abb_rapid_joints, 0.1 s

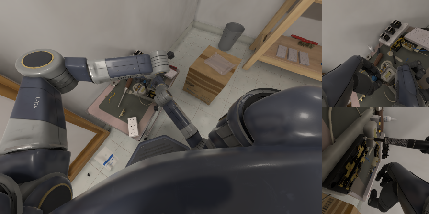R joints 75 -1 -96 104 -38 -52 -25, 513 -175 524, 47 -66 -59, 82 58 1, 13, tips 18 27 106, 18 67 108, 7 44 74, -10 40 66, -21 39 59. L joints -6 90 -98 82 58 -101 117, 473 -55 617, 0 2 -100, -87 -49 -1, 5, tips 16 -36 124, 24 -55 125, 6 -57 125, -10 -43 56, -22 -42 51. Torso joints 244. Camera 91 -20 1083, 42 -13 -90, -31 -95 0
T_ROB_R: MoveAbsJ [75.4,-1.4,-96.3,104.2,-38.1,-52.3,-25.4], vmax, fine, tool0;
T_ROB_R: g_MoveTo 13.2;
T_ROB_R: Set_thumb [17.6,27.1,106.1];
T_ROB_R: Set_index [17.9,66.9,107.6];
T_ROB_R: Set_middle [6.6,43.8,73.8];
T_ROB_R: Set_ring [-10.2,40.1,66.1];
T_ROB_R: Set_little [-21.1,38.9,59.3];
T_ROB_L: MoveAbsJ [-6.5,89.5,-97.5,82.4,57.8,-101.5,117.0], vmax, fine, tool0;
T_ROB_L: g_MoveTo 5.1;
T_ROB_L: Set_thumb [15.8,-36.2,124.0];
T_ROB_L: Set_index [23.8,-55.1,125.1];
T_ROB_L: Set_middle [5.7,-57.5,124.9];
T_ROB_L: Set_ring [-10.3,-43.2,56.0];
T_ROB_L: Set_little [-22.0,-41.8,50.8];
Set_torso [243.6];

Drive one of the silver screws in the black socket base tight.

T_ROB_R: MoveAbsJ [75.6,-1.6,-96.2,104.1,-38.1,-52.1,-25.7], vmax, fine, tool0;
T_ROB_R: g_MoveTo 13.3;
T_ROB_R: Set_thumb [17.5,27.2,106.1];
T_ROB_R: Set_ring [-10.2,40.6,65.8];
T_ROB_R: Set_little [-21.3,39.3,59.0];
T_ROB_L: MoveAbsJ [3.2,90.4,-99.2,93.8,52.2,-85.9,97.9], vmax, fine, tool0;
T_ROB_L: g_MoveTo 0.0;
T_ROB_L: Set_thumb [16.8,-51.2,119.0];
T_ROB_L: Set_index [21.8,-49.0,123.1];
T_ROB_L: Set_middle [5.6,-50.2,122.2];
T_ROB_L: Set_ring [-10.7,-42.8,55.5];
T_ROB_L: Set_little [-21.3,-41.0,51.4];
